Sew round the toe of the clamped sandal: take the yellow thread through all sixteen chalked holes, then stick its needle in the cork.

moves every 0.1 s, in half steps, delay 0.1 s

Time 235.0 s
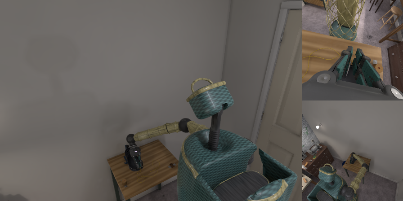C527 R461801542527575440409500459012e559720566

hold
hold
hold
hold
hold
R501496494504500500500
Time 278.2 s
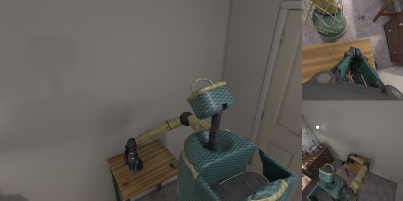C527 R453801525505589456400501491001e562707570

R500502500
hold
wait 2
R500500500502500501500
R499504502506500501500
R499506502511500502500
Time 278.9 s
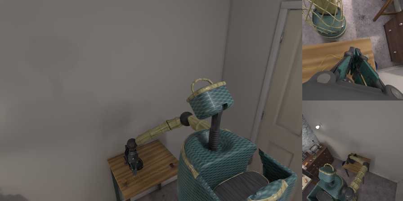C527 R453801525504590457400500491001e561707570

R499508502513500501500
R499510502515500502500
R501510503515500502500
R500510504515500502500
R499508506512500500500
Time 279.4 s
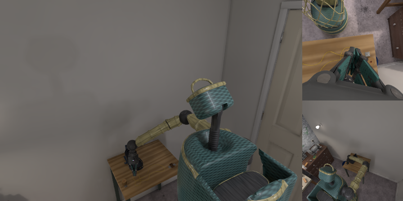C527 R453804526503595468400500491001e559702569

R500508507509500501500
R499506509509500501500
R499504509507500500500
R499502509504500500500
R499502509
